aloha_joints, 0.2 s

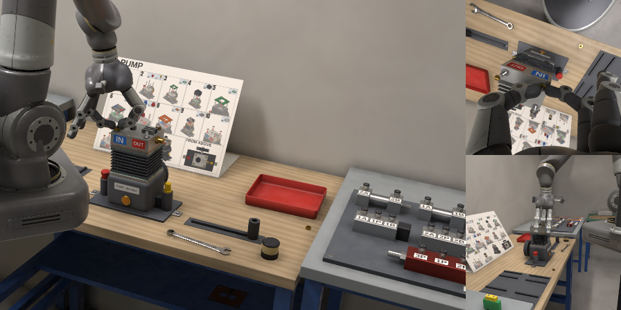R joints -19 2 32 132 -27 49 -98, 337 271 1000, 17 -3 -99, -82 55 -16, 6, tips 0 -16 158, 30 107 171, 0 12 160, -30 104 172. Torso joints 748. Base. Camera -184 -1186 1596, 47 79 -39, 88 -47 9
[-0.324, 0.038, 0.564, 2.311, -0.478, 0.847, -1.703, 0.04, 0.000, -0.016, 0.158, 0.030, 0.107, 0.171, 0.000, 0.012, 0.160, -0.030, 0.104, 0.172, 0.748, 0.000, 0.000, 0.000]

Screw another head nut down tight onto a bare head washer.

[-0.335, 0.044, 0.547, 2.304, -0.472, 0.852, -1.293, 0.00, 0.000, -0.012, 0.156, 0.030, 0.106, 0.172, 0.000, 0.004, 0.155, -0.030, 0.101, 0.174, 0.748, 0.000, 0.000, 0.000]
